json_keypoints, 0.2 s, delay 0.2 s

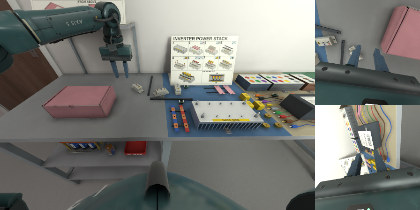R 314 -720 951, 85 0 -53, -53 1 -85, 32. L 561 161 964, 5 2 -100, 0 100 2, 34. Base. Head 0 42. Camera 112 0 1183, 74 0 -67, 0 -100 0
{"right": {"points": [212.0, -720.0, 1014.8, 327.6, -720.2, 973.4, 300.2, -719.7, 929.3]}, "left": {"points": [555.8, 158.8, 1083.5, 561.1, 188.3, 964.2, 561.3, 134.4, 963.1]}, "base": [0.0, 0.0, 0.000], "head": [-0.001, 0.733]}

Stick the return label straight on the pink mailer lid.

{"right": {"points": [212.4, -719.8, 1014.8, 328.0, -720.0, 973.4, 300.5, -719.5, 929.2]}, "left": {"points": [556.2, 159.1, 1083.2, 561.4, 188.5, 963.9, 561.7, 134.6, 962.8]}, "base": [0.0, -6.4, 0.000]}
